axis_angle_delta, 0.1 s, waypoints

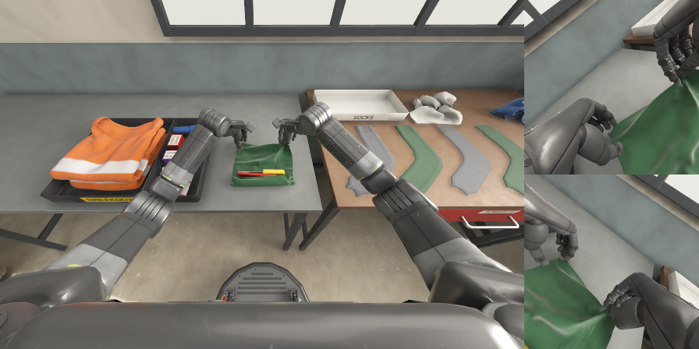R 601 -83 62, 0 15 -99, 98 21 3, 0, tips 14 48 121, 22 54 126, 3 54 125, -13 48 122, -28 50 110. L 615 85 45, 3 -10 -99, -98 20 -5, 30, tips 15 -24 124, 21 -69 125, 4 -70 125, -13 -70 122, -27 -72 109. Base. Head 0 52. Camera 92 0 562, 57 0 -82, 0 -100 0

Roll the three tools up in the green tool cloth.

right position: 0.0 0.0 0.1; rotation: 0.99 0.12 0.03 1.7; thumb: 0.7 3.2 -2.2; index: -0.4 -2.6 -1.4; middle: 0.2 -1.3 -0.6; ring: 0.0 0.0 0.0; little: 0.0 0.1 0.0
left position: 0.0 -1.4 -1.2; rotation: -0.89 0.45 0.09 0.3; thumb: 0.0 0.0 0.0; index: 0.0 0.0 0.0; middle: 0.0 0.0 0.0; ring: 0.0 0.0 0.0; little: 0.0 0.0 0.0
base: 0.0 0.0 0.0
head: -0.3 0.0
